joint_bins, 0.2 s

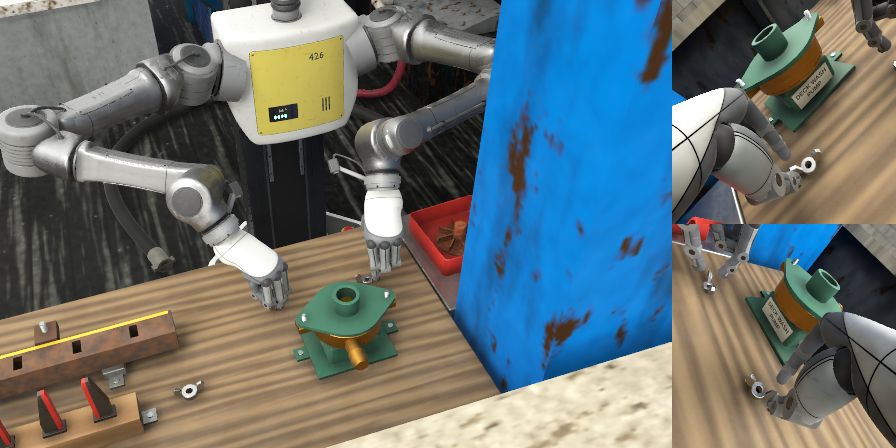R joints 72 78 -70 123 71 -46 34, 634 -226 35, 6 5 -100, 80 60 8, 6, tips 16 34 134, 17 67 135, 7 47 80, -11 43 72. L joints 95 42 -78 99 -117 67 -113, 629 -24 34, 7 -2 -100, -95 30 -8, 7, tips 16 -34 134, 17 -66 136, 7 -47 80, -11 -43 72. Torso joints 501. Base. Camera 1427 -383 913, -71 25 -66, 35 94 -2

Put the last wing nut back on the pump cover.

123 127 127 130 115 127 142 1 128 130 128 128 126 128 128 128 128 128 128 128 127 125 126 128 123 133 139 2 128 127 128 129 131 128 128 128 128 128 128 128 128 128 128 128
